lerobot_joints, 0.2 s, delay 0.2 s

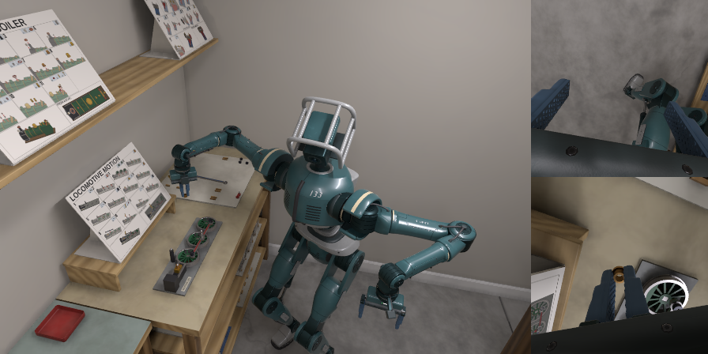R joints 71 102 -64 109 -85 95 -57, 308 -514 127, 0 -1 -100, -91 42 -1, 12. L joints 90 122 -101 141 -98 84 -135, 189 420 33, 0 0 -100, 42 -91 0, 110. Torso joints 356. Base. Camera 1050 703 1107, -61 -59 -54, -71 71 2
{"right_j1.pos": 70.5, "right_j2.pos": 101.9, "right_j3.pos": -63.9, "right_j4.pos": 109.1, "right_j5.pos": -84.6, "right_j6.pos": 95.2, "right_j7.pos": -56.7, "right_grip.pos": 11, "left_j1.pos": 90.2, "left_j2.pos": 122.0, "left_j3.pos": -100.5, "left_j4.pos": 141.4, "left_j5.pos": -98.2, "left_j6.pos": 83.6, "left_j7.pos": -135.2, "left_grip.pos": 100, "t1.pos": 356.4, "forward.pos": 0.0, "left.pos": 0.0, "turn_left.pos": 0.0}

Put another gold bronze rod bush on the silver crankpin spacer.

{"right_j1.pos": 70.1, "right_j2.pos": 87.3, "right_j3.pos": -59.0, "right_j4.pos": 118.9, "right_j5.pos": -85.3, "right_j6.pos": 100.3, "right_j7.pos": -51.1, "right_grip.pos": 0, "left_j1.pos": 90.2, "left_j2.pos": 122.1, "left_j3.pos": -100.5, "left_j4.pos": 141.4, "left_j5.pos": -98.1, "left_j6.pos": 83.6, "left_j7.pos": -135.3, "left_grip.pos": 100, "t1.pos": 356.4, "forward.pos": 0.0, "left.pos": 0.0, "turn_left.pos": 0.0}
